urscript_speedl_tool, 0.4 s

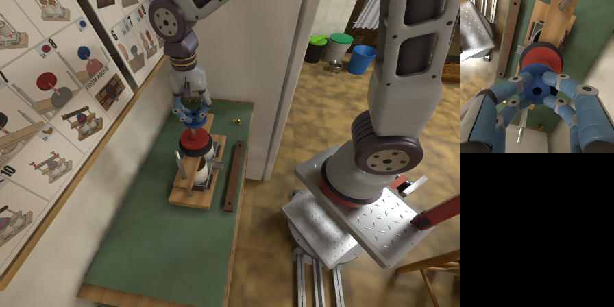R -106 404 460, 1 100 0, -98 1 -20, 12, tips 19 -14 146, 18 15 146, -18 16 146, -18 -16 146. Base. Camera 688, 0 79 61, 100 0 0

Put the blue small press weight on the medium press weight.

speedl(in_tool([0.016, 0.022, 0.007, 0.00, 0.01, -0.14]), a=5)
rq_move(255)
set_thumb([0.000, 0.000, 0.000])
set_index([0.000, 0.000, 0.000])
set_middle([0.000, 0.000, 0.000])
set_ring([0.000, 0.000, 0.000])
set_base([0.000, 0.000, 0.000])
